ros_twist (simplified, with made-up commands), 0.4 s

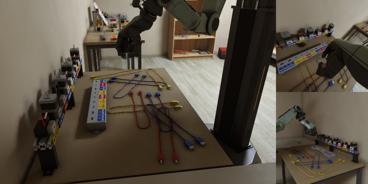R 686 121 188, 24 24 -94, 30 -94 -16, 12, tips 22 34 129, 24 77 131, 8 53 89, -13 48 80. Base. Camera 979 885 434, -37 -82 -43, -91 41 -1

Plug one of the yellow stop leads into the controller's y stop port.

twist: {linear: {x: 0.048, y: -0.120, z: -0.016}, angular: {x: 0.14, y: -0.03, z: -0.42}}
gripper: {position: 0.005}
thumb: {thumb_x: 0.001, thumb_y: 0.008, thumb_z: -0.005}
index: {index_x: 0.000, index_y: -0.009, index_z: -0.005}
middle: {middle_x: 0.001, middle_y: 0.002, middle_z: -0.004}
ring: {ring_x: 0.000, ring_y: 0.000, ring_z: -0.005}
cmd_vel: {linear: {x: 0.000, y: 0.000}, angular: {z: 0.000}}
